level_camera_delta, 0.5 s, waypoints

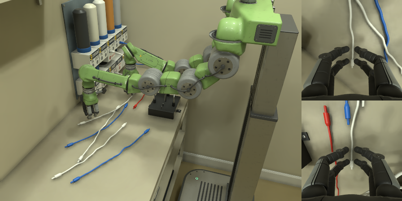R -107 825 1404, 0 100 0, -94 0 33, 12, tips 19 -14 146, 18 14 147, -18 13 147, -18 -13 146. L -302 824 1165, -6 99 11, 53 12 -84, 11, tips 18 14 147, 18 -14 146, -18 -14 146, -18 14 146. Base. Camera 1691, 0 54 84, 100 -1 0

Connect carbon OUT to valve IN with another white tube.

R502534510500506500501t500500500i500501500m500501500r500499500 L494534499500499500499t501500500i500500500m500500500r500500500 B500500500
